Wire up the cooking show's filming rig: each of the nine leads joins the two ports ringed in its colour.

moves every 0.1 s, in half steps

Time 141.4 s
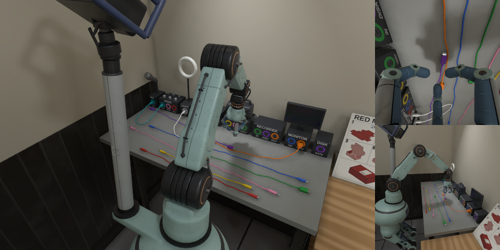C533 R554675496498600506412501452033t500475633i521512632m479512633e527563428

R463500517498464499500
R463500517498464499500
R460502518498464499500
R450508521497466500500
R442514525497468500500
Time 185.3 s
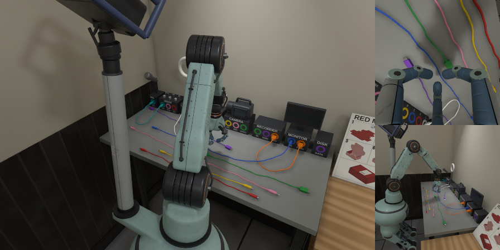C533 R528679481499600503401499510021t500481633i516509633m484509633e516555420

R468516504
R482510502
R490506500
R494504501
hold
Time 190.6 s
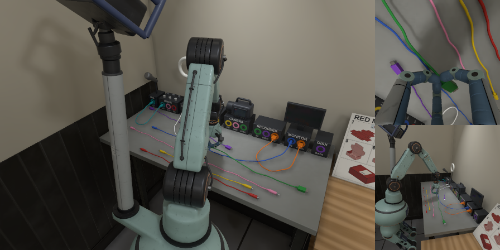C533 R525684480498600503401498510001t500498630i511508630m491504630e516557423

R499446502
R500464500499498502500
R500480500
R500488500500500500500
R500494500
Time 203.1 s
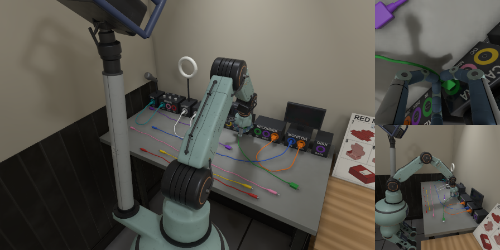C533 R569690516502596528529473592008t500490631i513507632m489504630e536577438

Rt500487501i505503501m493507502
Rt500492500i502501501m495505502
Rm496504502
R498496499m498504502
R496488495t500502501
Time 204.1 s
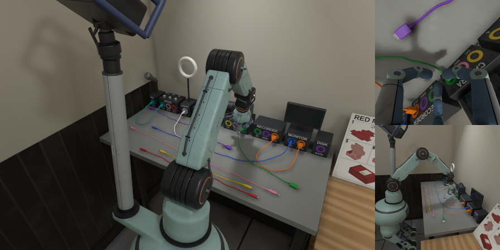C533 R564679509502596528531473591022t500481633i516509633m483510633e531567430

R477472471494524508500
R483492483494532508500
R487504491493534507500
R489506492491534509500
R487504493494534508500
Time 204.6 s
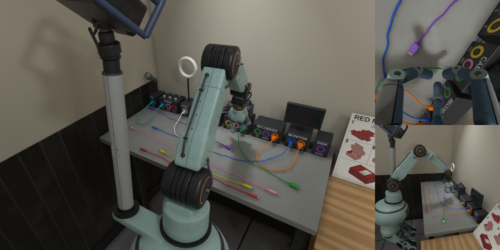C533 R560676504503598522557481580021t500482633i516509633m484510633e528563427

R486504492494534508500
R487506491494534508500
R489506492494536505500
R489506492494536505500
R486506492494534505500
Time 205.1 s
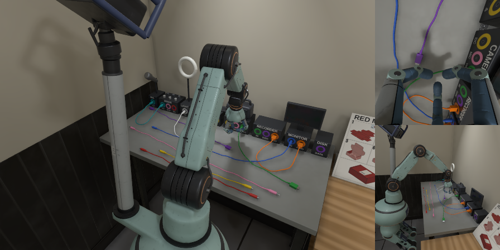C533 R556677501503599515581489557021t500482633i516509633m484510633e527563428

R486506492494534505500
R489504492495534504500
R489504492495534504500
R487506491495536504500
R487506491493536503500
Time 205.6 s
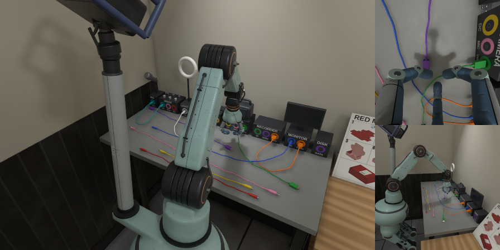C533 R553679499503600509596495528021t500482633i516509633m484510633e525564429

R487504493493534503500
R487504493493534503500
R487506491493536503500
R487506491494536501500
R489504492494534501500
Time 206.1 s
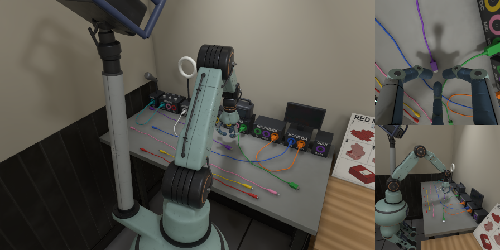C533 R549680496503600502600497494021t500482633i516509633m484510633e524564430

R487504493494534501500
R487504493496530499500
R490504493496524499500
R494502495497518500500
R497502498497512500500
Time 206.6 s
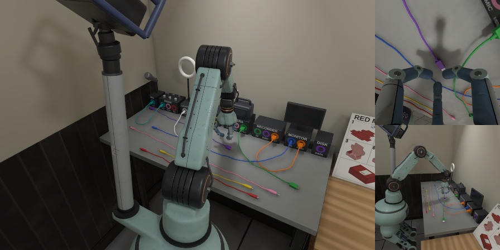C533 R546681494503600498595497469021t500482633i516509633m484510632e523565431

R498502499498508499500
R498502499500504500500
hold
hold
hold
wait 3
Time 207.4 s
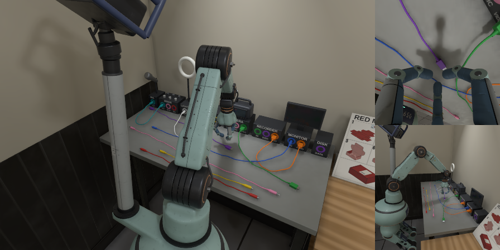C533 R546681494503600497594496466021t500482633i516509633m484510633e523565431

R499508502t500494500i505503500m495503500
R496520505
R493538507m495502500
R490554507
R491554506
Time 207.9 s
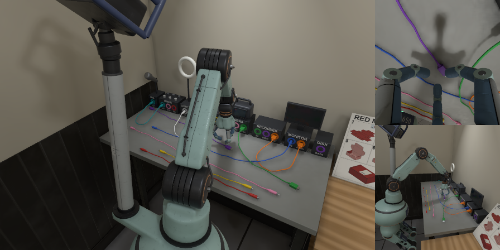C533 R545689495503600497594496466032t500476633i521512633m479512632e524569436

R495546504
R499534502
R500524500
R500518500
R500514500
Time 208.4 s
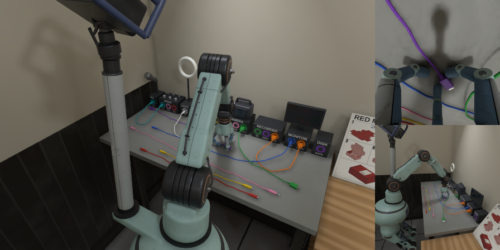C533 R544698496503600497594496466033t500475633i521512633m479512633e525574440

R500510500
R500508500
hold
Rt500499501
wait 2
Rt500504501i496497501m504498500
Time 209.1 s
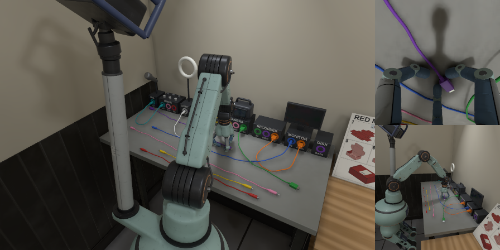C533 R544699496503600498594497466033t500476632i521512632m479512632e525574440

hold
Rm504498500
Rt500503501i496498500m504498500
Ri496498500m504498500
Rt500502501m504498500
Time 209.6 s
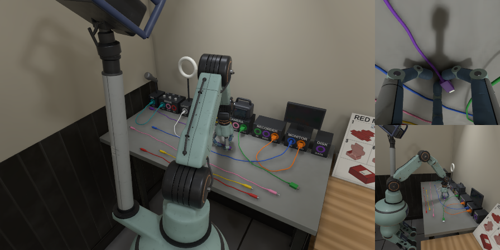C533 R544699496503600498594497466020t500482632i515509632m485509632e525574440

Rt500503501i496498501m504498500
Ri499499501m500500501
Rt500503501i501500500m499500500
Rt500504501i501501500
hold
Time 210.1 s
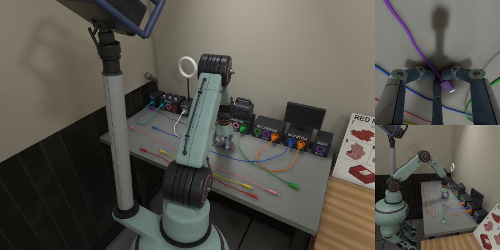C533 R544699496503600497594497466015t500487632i514508632m485508632e525574440

Rt500503501m500501500
R501506498t500503501
Rt500503501
Rt500503501
Rt500503501
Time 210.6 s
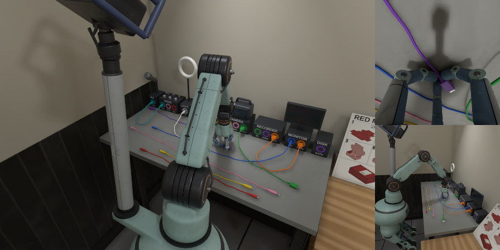C533 R544699496503600497594497466012t500492631i514508632m485508632e525574440

Rt500503501
Rt500503501
Rt500503501
Rt500504501
Rt500504501
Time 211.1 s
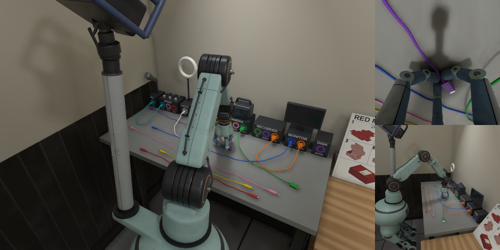C533 R544699496503600497594496466009t500497632i514509632m485508632e525574440

Rt500499500
Rt500505496i491494495m510495494
Rt500511491i483490488m518490487
Rt500515487i478487482m522488482
Rm517490486
